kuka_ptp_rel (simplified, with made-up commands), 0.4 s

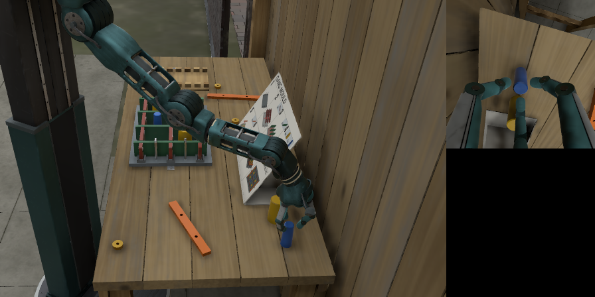R joints -2 47 37 9 -45 166, 682 37 88, 0 0 -100, -98 -21 0, 40, tips 0 -28 153, 24 14 152, -25 14 153. Torso joints 748. Base. Camera 889 -981 1054, -31 75 -58, 91 41 5

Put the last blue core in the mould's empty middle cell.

PTP_REL {A1 0.00, A2 1.79, A3 -6.88, A4 0.94, A5 5.02, A6 -1.27}
GRIP(40.2)
